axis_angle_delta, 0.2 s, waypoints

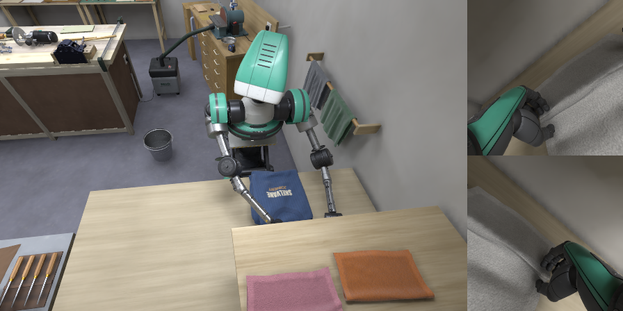R 702 5 17, 2 0 -100, 100 2 2, 25, tips 15 28 124, 21 67 125, 4 67 125, -13 66 122, -27 68 110. L 696 235 16, 3 0 -100, -100 -3 -3, 26, tips 15 -27 124, 21 -69 125, 4 -69 125, -13 -66 122, -28 -68 109. Base. Camera 945 -255 1126, -63 10 -77, 13 99 2

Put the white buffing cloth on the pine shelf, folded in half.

right position: 0.1 -0.1 -0.6; rotation: -0.49 0.63 -0.61 0.2; gripper: 0.0; thumb: 0.3 2.6 -0.9; index: 0.0 -1.4 -0.4; middle: 0.1 -0.8 -0.2; ring: 0.0 -0.3 0.0; little: 0.0 -0.3 0.0
left position: 0.0 0.1 -0.6; rotation: 0.16 0.97 0.19 0.3; gripper: 0.0; thumb: 0.3 -2.5 -0.8; index: 0.0 1.3 -0.3; middle: 0.1 0.7 -0.2; ring: 0.0 0.2 0.0; little: 0.0 0.2 0.0
base: 0.0 0.0 0.0
